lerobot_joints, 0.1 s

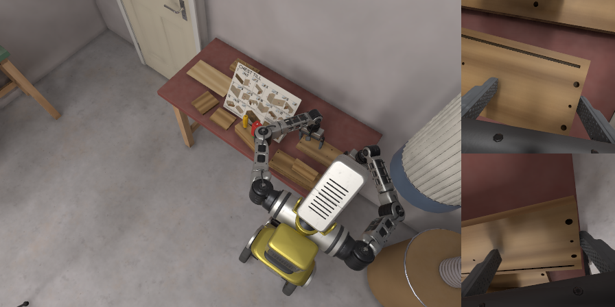R joints 70 16 -68 68 76 -91 -127, 522 -46 82, -6 19 -98, -8 -98 -18, 110. L joints 77 34 -80 69 90 -87 -149, 535 189 83, -8 -17 -98, 4 98 -17, 110. Torso joints 398. Base. Camera -346 71 1580, 34 26 -90, 58 -81 -2
{"right_j1.pos": 70.1, "right_j2.pos": 15.6, "right_j3.pos": -68.2, "right_j4.pos": 68.3, "right_j5.pos": 75.9, "right_j6.pos": -91.3, "right_j7.pos": -127.5, "right_grip.pos": 100, "left_j1.pos": 77.4, "left_j2.pos": 33.7, "left_j3.pos": -80.4, "left_j4.pos": 68.9, "left_j5.pos": 90.1, "left_j6.pos": -87.0, "left_j7.pos": -148.5, "left_grip.pos": 100, "t1.pos": 398.0, "forward.pos": 0.0, "left.pos": 0.0, "turn_left.pos": 0.0}

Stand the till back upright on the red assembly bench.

{"right_j1.pos": 70.1, "right_j2.pos": 18.1, "right_j3.pos": -68.0, "right_j4.pos": 77.4, "right_j5.pos": 71.1, "right_j6.pos": -85.6, "right_j7.pos": -123.2, "right_grip.pos": 100, "left_j1.pos": 76.9, "left_j2.pos": 37.5, "left_j3.pos": -78.1, "left_j4.pos": 77.9, "left_j5.pos": 87.7, "left_j6.pos": -79.6, "left_j7.pos": -145.6, "left_grip.pos": 100, "t1.pos": 398.1, "forward.pos": 0.1, "left.pos": 0.0, "turn_left.pos": 0.0}
